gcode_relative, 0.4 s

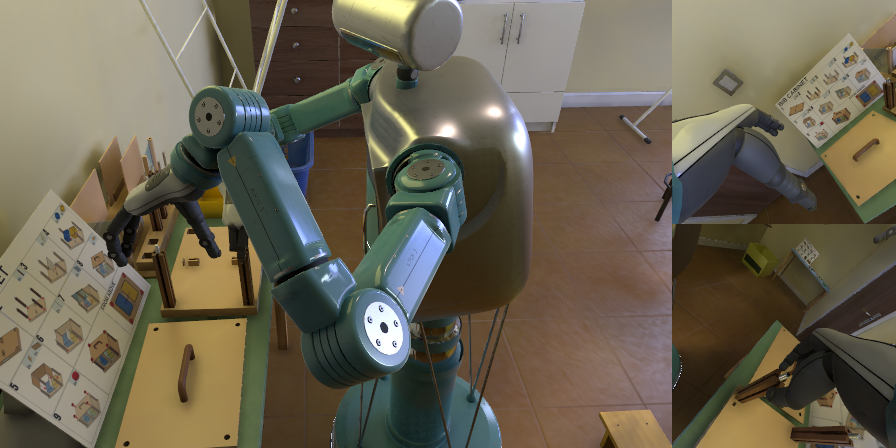R 405 37 904, 2 1 -100, 2 100 1, 19, tips 15 23 124, 15 71 126, 6 43 73. L 449 347 1139, 0 0 -100, -100 0 0, 96, tips 15 12 123, 21 -106 124, 4 -106 125. Base. Camera 246 951 1597, -2 -82 -57, -100 3 -1

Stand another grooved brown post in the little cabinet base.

T1 G91 G1 X13.8 Y-15.0 Z32.6 A0.0 B0.0 C-4.6 S21.6
T1 M100 (thumb) -0.2 -1.8 0.0
T1 M100 (index) 0.1 2.3 0.1
